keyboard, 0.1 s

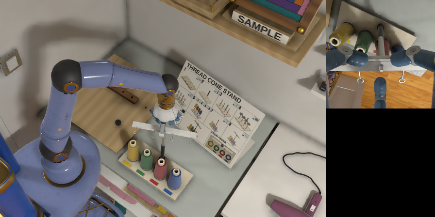R 55 1173 779, 1 100 1, 75 0 -66, 37, tips 0 -27 132, 21 11 131, -25 14 132. Base. Camera 1439, 3 80 59, 100 -4 0

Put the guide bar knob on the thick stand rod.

> a4 r7 w5 q7 z3 index 1 1 0
